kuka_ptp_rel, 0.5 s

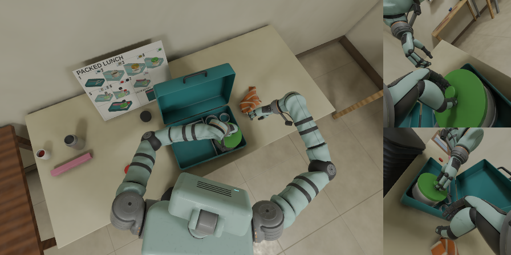R joints 67 70 -44 84 146 -96 -36, 540 -277 912, 0 0 -100, 0 100 0, 24, tips 13 21 105, 17 57 106, 3 58 105. L joints 76 13 -53 96 74 -92 54, 459 -152 877, 1 -1 -100, -53 85 -1, 21, tips 13 -23 104, 17 -58 105, 3 -55 105. Torso joints 173. Base. Camera 158 59 1823, 32 -2 -95, 6 -100 5

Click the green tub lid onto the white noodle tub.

R: PTP_REL {A1 -0.06, A2 0.18, A3 0.07, A4 0.32, A5 0.00, A6 0.10, A7 0.09}
R: GRIP(24.4)
L: PTP_REL {A1 0.94, A2 0.25, A3 0.43, A4 0.54, A5 1.19, A6 -1.03, A7 0.89}
L: GRIP(6.8)
L: SET_thumb({thumb_x -3.2, thumb_y 27.5, thumb_z 12.9})
L: SET_index({index_x 1.3, index_y -21.0, index_z 8.1})
L: SET_middle({middle_x -0.7, middle_y -8.0, middle_z 3.4})
